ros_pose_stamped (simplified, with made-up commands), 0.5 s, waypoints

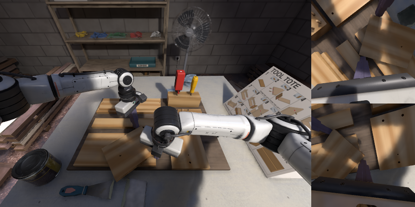R 363 -6 43, 11 8 -99, -35 -93 -11, 0. L 511 98 44, -11 -8 -99, -88 47 6, 0. Base. Head 0 43. Camera 152 0 528, 73 0 -68, 0 -100 0
right_pose: {position: {x: 0.3626, y: -0.0064, z: 0.0429}, orientation: {x: -0.981, y: 0.182, z: -0.047, w: 0.048}}
right_gripper: {position: 0.0000}
left_pose: {position: {x: 0.5109, y: 0.0981, z: 0.0442}, orientation: {x: 0.516, y: -0.854, z: 0.007, w: 0.067}}
left_gripper: {position: 0.0000}
base: {forward: 0.0000, left: 0.0000, turn_left: 0.000}
head: {pan: -0.001, tilt: 0.749}

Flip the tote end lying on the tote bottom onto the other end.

right_pose: {position: {x: 0.3692, y: -0.0023, z: 0.0580}, orientation: {x: -0.980, y: 0.182, z: -0.053, w: 0.057}}
left_pose: {position: {x: 0.5050, y: 0.0904, z: 0.0584}, orientation: {x: 0.514, y: -0.854, z: 0.007, w: 0.079}}
left_gripper: {position: 0.0001}
base: {forward: -0.0002, left: 0.0001, turn_left: 0.000}
head: {pan: 0.002, tilt: 0.749}
